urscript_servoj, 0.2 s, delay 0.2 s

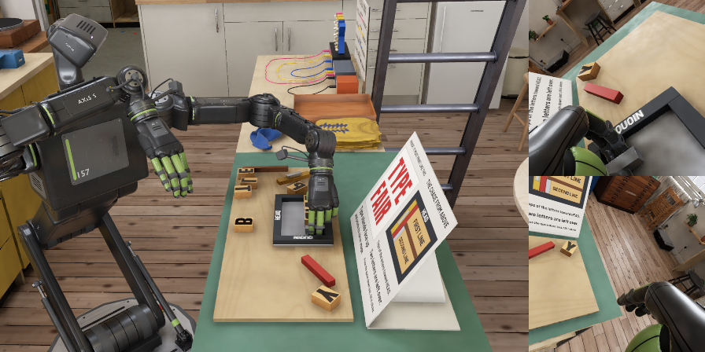R joints 119 14 -83 103 83 -97 88, 424 29 264, 0 0 -100, 100 0 0, 96, tips 15 -12 123, 21 106 124, 4 106 125, -13 107 122, -28 104 102. L joints 71 67 -69 83 102 -60 -33, 532 367 37, 0 -1 -100, -74 68 0, 11, tips 16 -34 124, 24 -60 125, 6 -60 125, -10 -43 55, -22 -42 51. Torso joints 286. Base. Camera 1362 -490 828, -68 56 -47, 65 76 -3
servoj([2.0701, 0.2475, -1.4448, 1.7951, 1.4518, -1.6886, 1.5320]) # right
rq_move(0) # right
set_thumb([0.015, -0.012, 0.123]) # right
set_index([0.021, 0.106, 0.124]) # right
set_middle([0.004, 0.106, 0.125]) # right
set_ring([-0.013, 0.107, 0.122]) # right
set_little([-0.028, 0.104, 0.102]) # right
servoj([1.2330, 1.1647, -1.1991, 1.4464, 1.7738, -1.0503, -0.5704]) # left
rq_move(227) # left
set_thumb([0.016, -0.034, 0.124]) # left
set_index([0.024, -0.060, 0.125]) # left
set_middle([0.006, -0.060, 0.125]) # left
set_ring([-0.010, -0.043, 0.055]) # left
set_little([-0.022, -0.042, 0.051]) # left
set_torso([0.286])
set_base([0.000, 0.000, 0.0000])

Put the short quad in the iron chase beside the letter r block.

servoj([2.0696, 0.2462, -1.4454, 1.7930, 1.4513, -1.6883, 1.5309]) # right
servoj([1.2330, 1.1625, -1.1992, 1.4415, 1.7723, -1.0502, -0.5724]) # left
rq_move(221) # left
set_thumb([0.016, -0.032, 0.124]) # left
set_index([0.024, -0.062, 0.125]) # left
set_middle([0.006, -0.062, 0.125]) # left
set_ring([-0.010, -0.044, 0.055]) # left
set_little([-0.021, -0.042, 0.051]) # left
set_base([0.000, 0.000, 0.0003])
